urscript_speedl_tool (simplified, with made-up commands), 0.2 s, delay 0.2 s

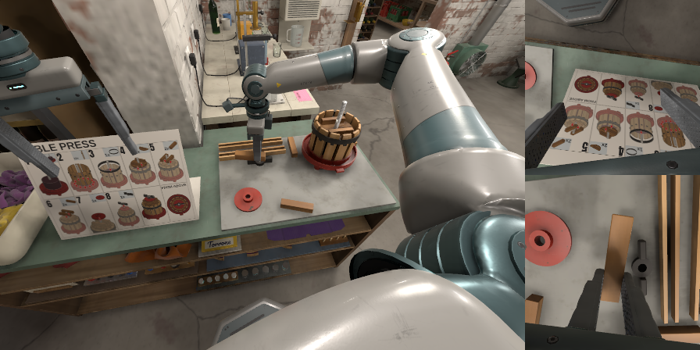R -16 494 514, 0 100 0, 8 0 100, 24. L -332 275 276, 0 100 0, -90 0 -44, 128. Base. Camera 609, 0 76 64, 100 0 0

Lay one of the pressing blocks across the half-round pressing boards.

right: speedl(in_tool([-0.163, 0.098, -0.121, -0.01, 0.01, 0.73]), a=5)
right: rq_move(255)
left: speedl(in_tool([0.000, 0.000, 0.000, 0.00, 0.00, 0.00]), a=5)
left: rq_move(0)
set_base([0.000, 0.000, 0.00])
